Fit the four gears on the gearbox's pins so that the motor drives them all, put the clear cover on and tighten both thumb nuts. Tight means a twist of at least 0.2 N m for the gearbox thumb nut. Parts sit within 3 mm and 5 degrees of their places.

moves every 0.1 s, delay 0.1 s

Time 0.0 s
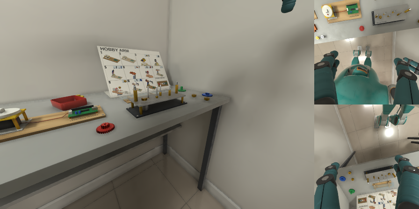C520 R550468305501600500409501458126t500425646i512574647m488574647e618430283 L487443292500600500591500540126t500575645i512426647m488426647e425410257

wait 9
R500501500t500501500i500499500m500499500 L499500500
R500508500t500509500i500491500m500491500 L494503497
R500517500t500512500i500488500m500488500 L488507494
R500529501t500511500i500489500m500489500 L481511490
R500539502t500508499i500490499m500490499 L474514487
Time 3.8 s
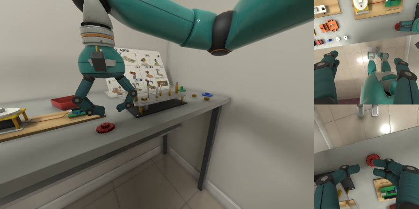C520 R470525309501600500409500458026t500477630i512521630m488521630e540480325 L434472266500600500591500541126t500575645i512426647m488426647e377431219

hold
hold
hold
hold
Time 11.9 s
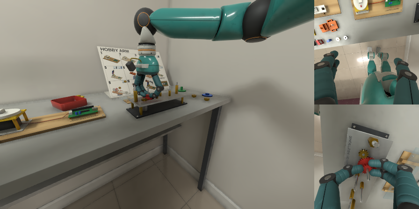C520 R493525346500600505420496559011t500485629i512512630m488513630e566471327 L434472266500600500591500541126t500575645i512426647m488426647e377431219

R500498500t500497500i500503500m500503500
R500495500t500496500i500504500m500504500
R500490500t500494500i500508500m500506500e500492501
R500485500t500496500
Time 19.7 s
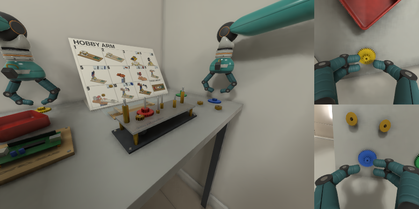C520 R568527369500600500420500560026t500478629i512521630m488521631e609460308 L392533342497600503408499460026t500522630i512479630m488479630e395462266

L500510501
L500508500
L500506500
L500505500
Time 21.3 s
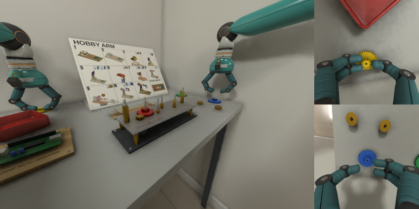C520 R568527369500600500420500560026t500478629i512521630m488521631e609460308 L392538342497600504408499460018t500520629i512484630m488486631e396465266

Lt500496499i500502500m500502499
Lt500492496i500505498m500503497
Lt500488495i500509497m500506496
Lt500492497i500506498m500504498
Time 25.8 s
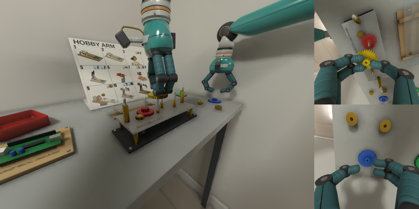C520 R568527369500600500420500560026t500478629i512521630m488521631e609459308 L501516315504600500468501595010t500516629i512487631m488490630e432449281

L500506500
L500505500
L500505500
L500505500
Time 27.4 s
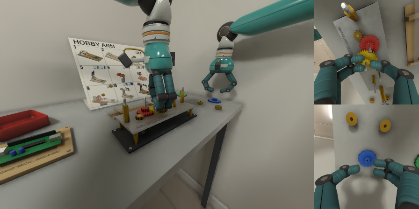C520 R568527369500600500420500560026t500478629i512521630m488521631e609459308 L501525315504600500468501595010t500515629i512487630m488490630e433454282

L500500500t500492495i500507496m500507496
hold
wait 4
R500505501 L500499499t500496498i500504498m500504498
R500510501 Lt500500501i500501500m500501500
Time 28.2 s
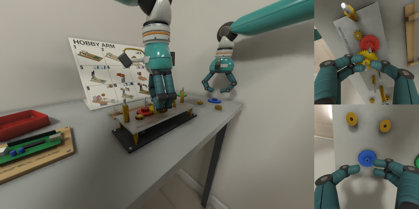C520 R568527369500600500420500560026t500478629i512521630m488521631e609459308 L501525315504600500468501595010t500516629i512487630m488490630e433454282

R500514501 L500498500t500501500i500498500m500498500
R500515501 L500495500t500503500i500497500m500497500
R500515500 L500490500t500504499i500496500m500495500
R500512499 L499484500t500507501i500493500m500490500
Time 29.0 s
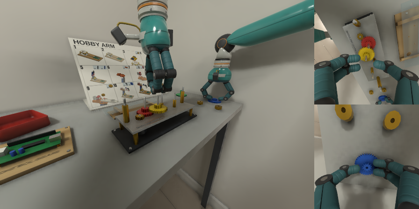C520 R568537370500600500420500560026t500478629i512521630m488521631e608463309 L498513315504600500468501595026t500523630i512479631m488479631e431448280

R499501500 L451483494500500501500t500499500
L447486494
Ri500500501 L446487494
L446488494499500501500
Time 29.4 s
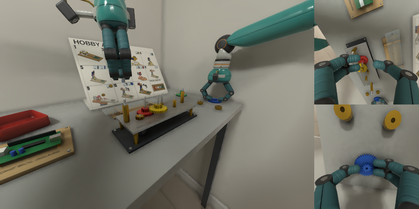C520 R568537370500600500420500560026t500478629i512521630m488521630e608464309 L476506313503600501468500595026t500522629i512479631m488479631e413444273

L446489493499500502500
L446490493
L446491494e468496471
L446491494500500501500e471494469
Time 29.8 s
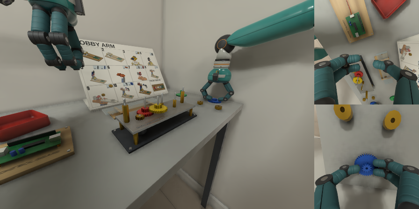C520 R568537370500600500420500560026t500478629i512521630m488521630e608463309 L452501310502600500468500595026t500522629i512479631m488479631e396442262

L449492495e475496471
Ri500501501 L454493495500500501500e479501475
L461494496
L469495497
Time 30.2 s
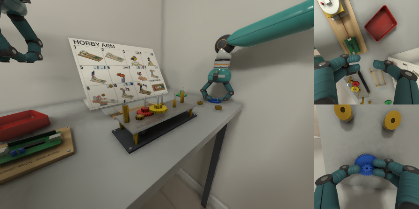C520 R568537370500600500420500560026t500478629i512521630m488521630e608464309 L430498308501600501468500595026t500522629i512479631m488479631e384441249

L478496498500500501500
L485498498
L492499499
hold
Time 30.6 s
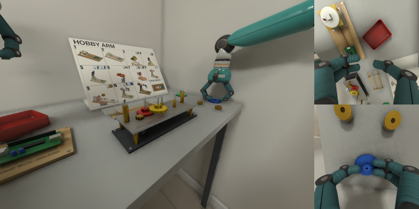C520 R568537370500600500420500560026t500478629i512521630m488521630e608464309 L421496307500600501468499595026t500522629i512479631m488479631e380442243

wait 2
Rt500505500i500495500m500495500
hold
Ri500495500m500495500
Rt500503500i500495500m500495500
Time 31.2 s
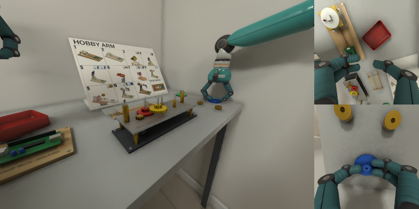C520 R568537370500600500420500560017t500482629i512516630m488516630e608464309 L421496307500600501468499595026t500522629i512479631m488479631e380441243

Rt500498500i500495500m500495500
Ri500495500m500495500
Rt500499500i500501500m500500501
Rt500505498i500500499m500499499
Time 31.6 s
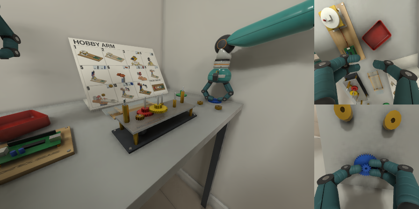C520 R568537370500600500420500560015t500480629i512512630m488512630e608464309 L421496307500600501468499595026t500522629i512479631m488479631e380441243

Rt500509496i500497498m500497498
Rt500510495i500493496m500494496
R500497500i500493497
R500490500t500508496i500493497m500492496
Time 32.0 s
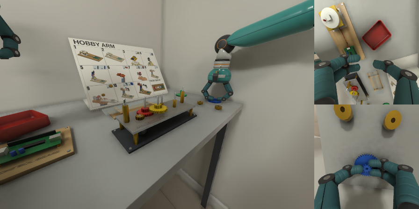C520 R568537370500600500420500560011t500484628i512511629m488513630e608464309 L421496307500600501468499595026t500522629i512479631m488479631e380441243

R496480498t500505499i500497500m500494498
R490472494t500505498
R481469487m500494497
R471469480t500507497i500496498m500492496
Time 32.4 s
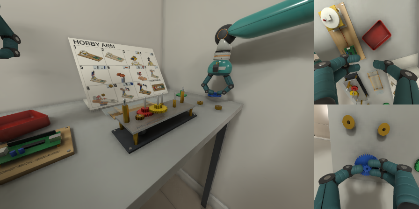C520 R565527368500600500420500560010t500484629i512511630m488513631e609461308 L421496307500600501468499595026t500522629i512479631m488479631e380441243

R464472474
R460475471
R458479470
R457482470e486499511
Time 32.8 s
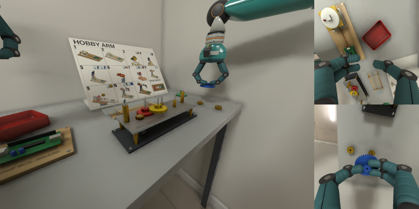C520 R549516356501600501420500560010t500484629i512511630m488513631e608458309 L421496307500600501468499595026t500522629i512479631m488479631e380441243

R456485469499500501500e484500514
R455487468e480502516
R455490467
R454491467
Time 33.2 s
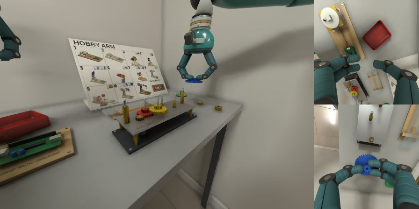C520 R529510342500600500420500560010t500484629i512511630m488513631e600459315 L421497307500600500468500595026t500522629i512479631m488479631e380442243

R456495469
R460499471
R466502475
R472506479
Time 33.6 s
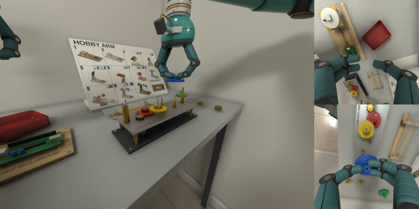C520 R511508329501600500420500560010t500484629i512511630m488513631e586462324 L421496307500600501468499595026t500522629i512479631m488479631e380442243

R480509485
R489510492500500501500e491503503
R495508497
hold
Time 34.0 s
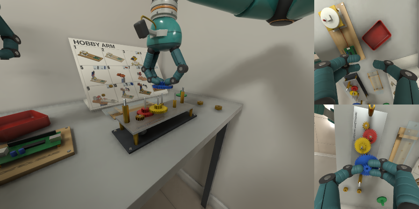C520 R503512323500600500420500560010t500484629i512511630m488513631e577465327 L421496307500600500468500595026t500522629i512479631m488479631e380442243

hold
hold
R500501499501498500500
R500503499502495499500
R501505499502494498500
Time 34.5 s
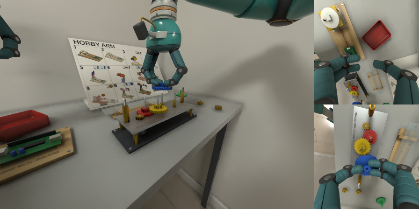C520 R503512323500600501419499558010t500484629i512511630m488513631e577465327 L421496307500600501468499595026t500522629i512479631m488479631e380441243

R500506500
R500506500
R500505500
R500505500
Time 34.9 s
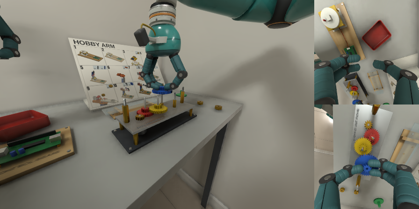C520 R503515323502600503416500555010t500484629i512511630m488513631e576466327 L421496307500600501468499595026t500522629i512479631m488479631e380442243

R500506500
R500506500
R500505500
R500505500
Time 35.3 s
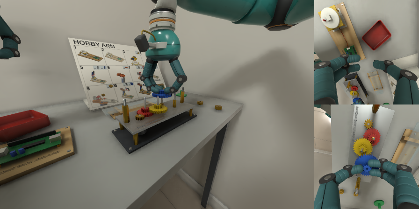C520 R503517323502600503416500555010t500484629i512511630m488513631e576467327 L421496307500600501468499595026t500522629i512479631m488479631e380442243

R500505500
R500506500
R500506500
R500505500
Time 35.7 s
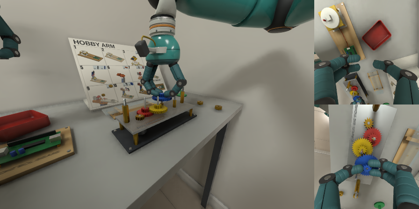C520 R503520323502600503416500555010t500484629i512511630m488513631e576468327 L421496307500600501468499595026t500522629i512479631m488479631e380441243

R500505499
R501506499
R501506500
R500504500i500495498m500491495
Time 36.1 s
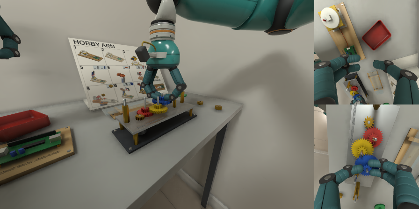C520 R503522323502600503416500555010t500485629i512511630m488513631e576469327 L421496307500600501468499595026t500522629i512479631m488479631e380441243

R500502500t500508497i500494498m500490495
hold
Rt500508496
Rt500509495i500494497m500489494
Rt500505497i500497498m500494497
R501499500t500500501i500499500m500499500
R500498500t500498500i500502500m500501500
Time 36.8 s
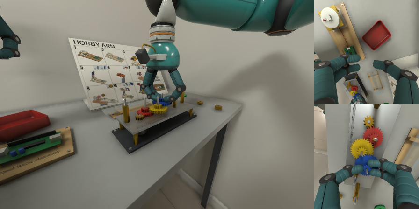C520 R503523323502600503416500555010t500484629i512511630m488513631e576470327 L421496307500600501468499595026t500522629i512479631m488479631e380442243

R500497500t500497500i500503500m500503500
R500494500t500496499i500504499m500504499
R500488500t500494499i500509499m500507499
R501480502t500496500i500508500
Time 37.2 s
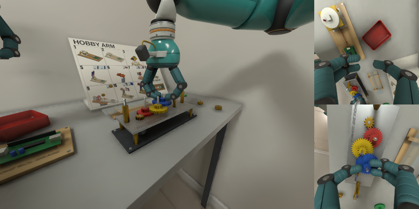C520 R503521323502600503416500555017t500481629i512514630m488516631e576469327 L421496307500600501468499595026t500522629i512479631m488479631e380441243

R502473506m500504500
R507475518500498500500
R514485534500494500500
R519495546499490500500
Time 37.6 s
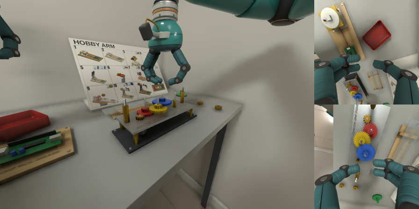C520 R507510331501600503414500551027t500477629i512521630m488521631e580464326 L421496307500600501468499595026t500522629i512479631m488479631e380442243

R521503550499487500500
R522509551500484500500
R522512551500482500500e505500498
R521514551500482500500e501502500
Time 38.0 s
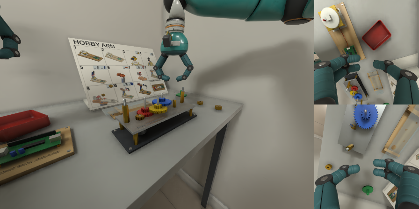C520 R516513353500600501405500530027t500477630i512521630m488521631e584464324 L421496307500600501468499595026t500522629i512479631m488479631e380441243

R521515550500482500500
R521517549500482499500
R520516549501482500500
R519517548500484500500
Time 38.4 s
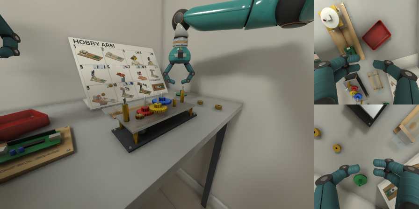C520 R525519375500600500400500504027t500477630i512521630m488521631e581467326 L421496307500600501468499595026t500522629i512479631m488479631e380441243

R518516544500487499500
R515514538501491499500
R512511531501494500500
R509508524501497500500
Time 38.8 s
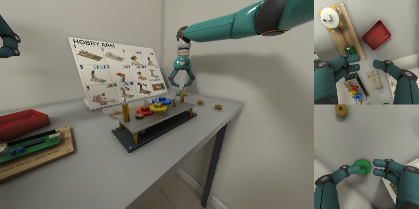C520 R532525391500600499400500490027t500477630i512521630m488521631e574470328 L421496307500600501468499595026t500522629i512479631m488479631e380441243

R506506517
R503504510
hold
R500500501
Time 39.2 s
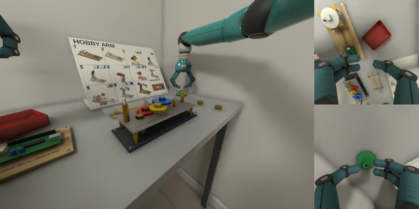C520 R534527397500600500401500489027t500477630i512521630m488521631e566471330 L421496307500600501468499595026t500522629i512479631m488479631e380441243

hold
hold
R500502502
R501504503
R500506503
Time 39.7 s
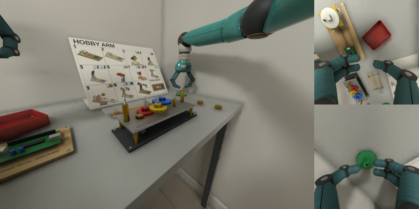C520 R535528398500600500401500489027t500477630i512521630m488521631e565471330 L421496307500600501468499595026t500522629i512479631m488479631e380441243

R500507503
R500510501
R500513500
R500513500
